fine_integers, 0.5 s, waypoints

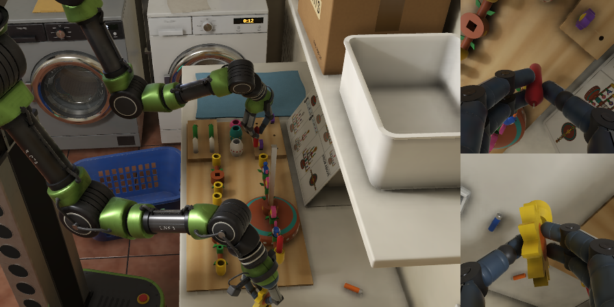R 653 -297 171, 9 13 -99, -82 58 0, 11, tips 0 -15 146, 12 11 146, -12 14 146. L 560 277 183, -3 0 -100, 70 71 -2, 5, tips 0 12 145, 12 -11 146, -12 -10 147. Base. Camera 707 -1022 1233, -13 74 -66, 99 17 0
65334,-29732,17146,-13793,26609,1050,1106,0,-1539,14576,1151,1133,14643,-1152,1421,14578,56036,27681,18276,-11825,-28838,100,520,0,1173,14492,1152,-1086,14647,-1151,-1028,14663,0,0,0

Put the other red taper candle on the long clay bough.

65305,-29732,17202,-13790,26600,1065,0,0,615,13598,1152,-352,13958,-1151,-430,13742,58888,24512,18231,-12367,-28745,239,0,0,283,14154,1152,-364,14411,-1152,-421,14452,0,3,2
